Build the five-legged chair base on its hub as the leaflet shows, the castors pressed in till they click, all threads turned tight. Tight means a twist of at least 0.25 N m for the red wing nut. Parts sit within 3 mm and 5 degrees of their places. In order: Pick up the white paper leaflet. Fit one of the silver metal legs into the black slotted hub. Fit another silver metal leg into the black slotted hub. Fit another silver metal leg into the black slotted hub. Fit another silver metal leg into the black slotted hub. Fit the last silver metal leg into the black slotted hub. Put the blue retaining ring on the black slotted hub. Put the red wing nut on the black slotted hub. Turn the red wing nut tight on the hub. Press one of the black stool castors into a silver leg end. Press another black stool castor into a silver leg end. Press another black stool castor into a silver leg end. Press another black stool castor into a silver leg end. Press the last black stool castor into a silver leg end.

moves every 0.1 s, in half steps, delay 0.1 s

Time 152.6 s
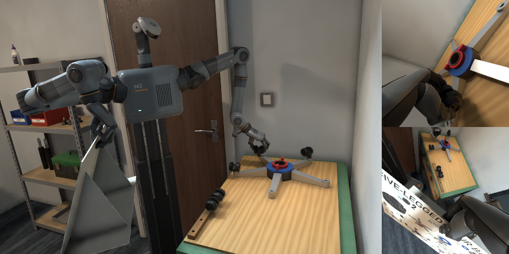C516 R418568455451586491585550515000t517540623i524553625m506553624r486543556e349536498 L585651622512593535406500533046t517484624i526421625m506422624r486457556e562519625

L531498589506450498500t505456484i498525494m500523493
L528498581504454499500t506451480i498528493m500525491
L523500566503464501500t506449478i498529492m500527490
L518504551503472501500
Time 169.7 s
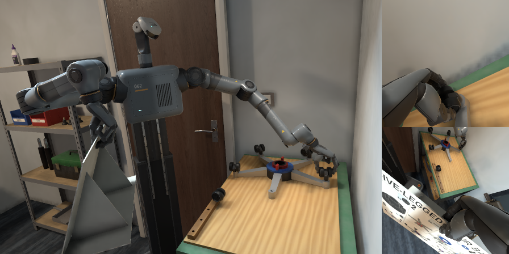C516 R418568455451586491585550515000t517540623i524553625m506553624r486543556e349536498 L647661550502600500403502523046t517486623i526423625m506424625r486457556e566565607

L496534499500500500500t504466492i499514498m500517495r500501501
L497534499t506451483i498523495m500525491
L498528501t507443474i498530491m500530487
L499514504t507442474m500531488
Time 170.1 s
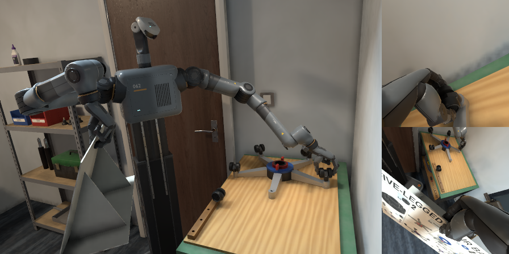C516 R417568456451587491585550515000t517540623i524553625m506553624r486543556e349536498 L647662550504600499403504523045t516486623i526424624m506424624r486457557e565567606

L501498508t507442473
L503496508i498530491
L503496508t507445475i498529491m500529488
L501496508t506449480i498525493m500526490
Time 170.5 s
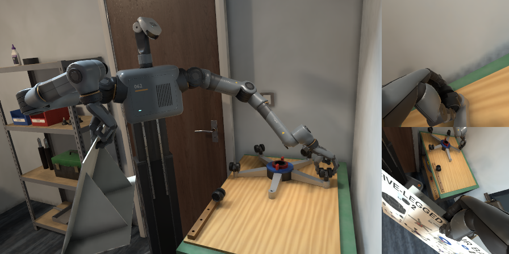C516 R418568455450586491585550515000t517540623i524553625m506553624r486543556e349536498 L647662550502600500403502523045t516485623i526424625m506424625r486457557e565565607

Lt504455485i498522495m500523492
R501498502 L499496504500500500500t503460488i498519496m500520493
Lt502463490i499518496m500519494
Lt502466492i499516497m500518495
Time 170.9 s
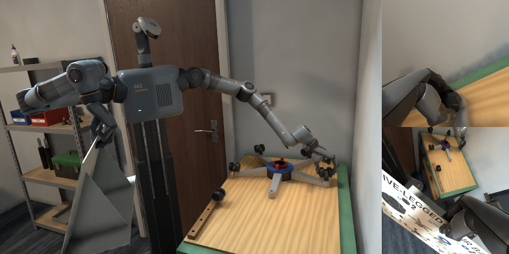C516 R418568455450586491585550515000t517540623i524553625m506553624r486543556e349536498 L648662551503600500402503522046t517486623i526423625m506424625r486457557e565565608

Lm500517495
R497498503 L497498499t501472495i499513498m500514497
Lt500491499i500505500m500505499
L498496501t500501500i500499500m500500499
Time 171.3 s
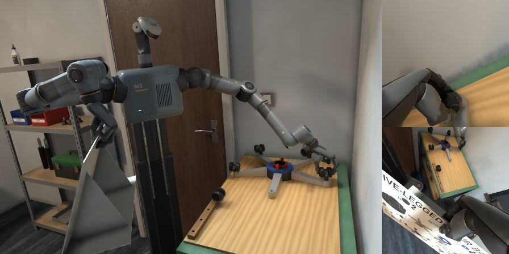C516 R418568455450586491585550515000t517540623i524553625m506553624r486543556e349536498 L648662551503600500402503522046t517486624i526423625m506424625r486457557e565565608

Li500499500m500499500
L500494500t500501500i500498500m500499500
L500486500t500502499i500498500m500498500
L500478500t500506499i500495500m500495500r500501502
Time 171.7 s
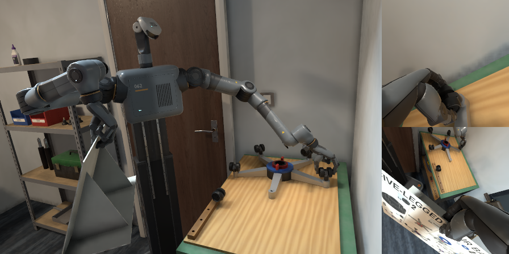C516 R418568456450586491585550515000t517540623i524553625m506553624r486543556e349536498 L648661551502600500403502522051t517489624i526421625m506422625r486457557e566564608

L498464501t500509499i501490499m500490499r500501505e510464511
L496454501500502500500t500509500i501487500m500488500r500501505
L489452500502506499500t500505501i501492500m500492500r500501506
L473458495503512501500i500498500r500501505
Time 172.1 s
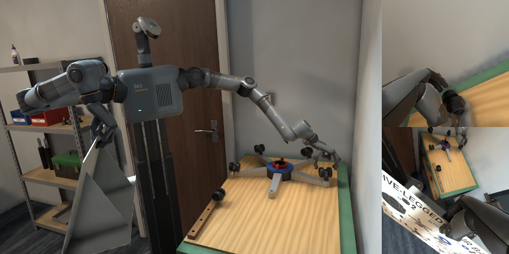C516 R418568456450586491585550515000t517540623i524553625m506553624r486543556e349536498 L647653551503600500403503523072t517498623i528409625m506410625r487459562e568556612

L444466490503524501500t500499500r500501504
L416476485504536499500
L396490481506544498500
L387498480506548500500
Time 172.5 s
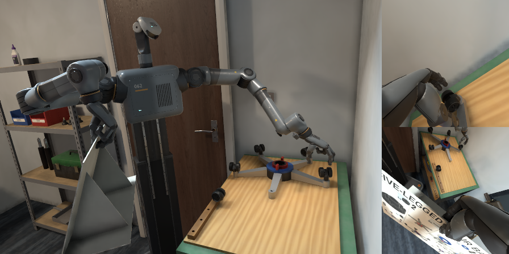C516 R418568456450586491585550515000t517540623i524553625m506553624r486543556e349536498 L633646548504600502410503543072t517498623i528409625m506409625r487460566e567545619

L385504479504550501500
L385506479504550499500
L385508479505550496500
L383508479505550496500e498486507
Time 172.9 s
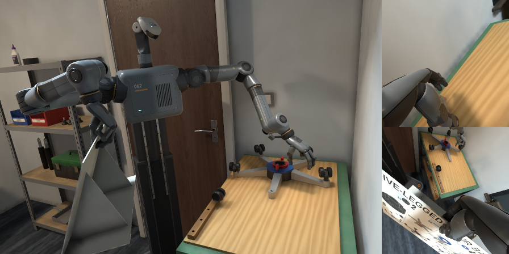C516 R418568456450586491585550515000t517540623i524553625m506553624r486543556e349536498 L608647543508600505432502573072t517498623i528409625m506409625r487460566e566540624

L383506481503550497500
L385506481503550497500
L383508481503550497500
L385504479503550497500
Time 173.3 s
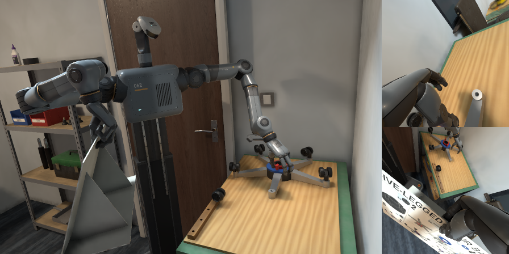C516 R418568456450586491585550515000t517540623i524553625m506553624r486543556e349535498 L583648539514599504464502593072t517498623i528409625m506409625r487460566e565540625

L385504481501550496500
L385506481501550496500
L385506481501550496500
Rt509539477 L385504479501550496500
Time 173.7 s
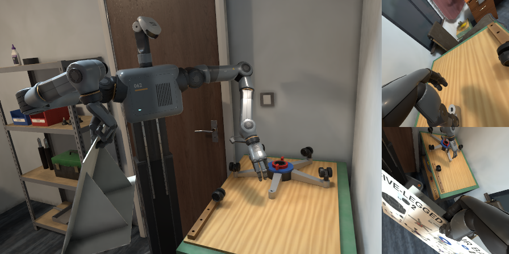C516 R418568456450586491585550515000t517540623i524553625m506553624r486543556e349535498 L558649534518598499501501600072t517498623i528409625m506409625r487460566e566544624

R500498500 L385504481500550494500
L387504480498548494500
L394506482499546496500
L404508485499542496500
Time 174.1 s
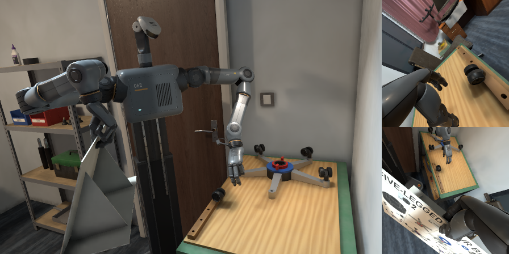C516 R418568455450586491585550515000t517540623i524553625m506553624r486543556e349535498 L533650530521597491537500593072t517498623i528409625m506409625r487460566e567552618

L420508488497534497500e505528465
L440508491497526499500e504522469
L462510494500518500500e501518478
L476510498500510500500
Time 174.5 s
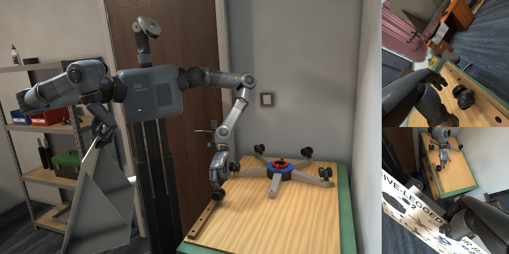C516 R418568455450586491585550515000t517540623i524553625m506553624r486543556e349536498 L517652527521597485558500581072t517498623i528409625m506409625r487460566e567557612

L489506500500504500500
L496504501500502500500
L500500500
hold
